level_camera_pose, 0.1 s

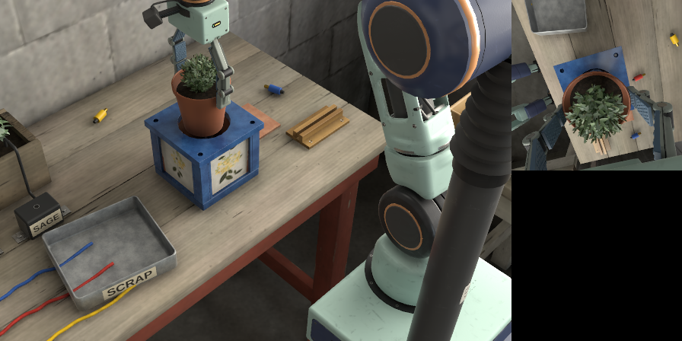R -95 801 1046, 0 100 1, -68 -1 73, 106. Base. Camera 1025, 0 70 72, 100 0 0
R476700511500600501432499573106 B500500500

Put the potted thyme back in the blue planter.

R476709511499600501432499573098
